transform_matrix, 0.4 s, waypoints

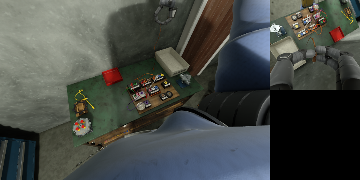R 842 -571 1315, -18 32 -93, 53 83 18, 0, tips 0 -10 159, 15 10 159, -15 13 160. Base. Head -24 58. Camera 123 -38 1742, 48 -21 -85, -40 -92 0
matrix: -0.831 0.528 -0.177 0.842 0.459 0.830 0.318 -0.571 0.315 0.182 -0.932 1.315; gripper: 0.000; thumb: 0.000 -0.010 0.159; index: 0.015 0.010 0.159; middle: -0.015 0.013 0.160
base: 0.000 0.000 0.000
head: -0.411 1.012

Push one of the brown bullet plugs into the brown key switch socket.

matrix: -0.832 0.526 -0.175 0.842 0.459 0.831 0.315 -0.570 0.311 0.182 -0.933 1.316; thumb: 0.000 -0.006 0.156; index: 0.015 0.009 0.158; middle: -0.015 0.009 0.159
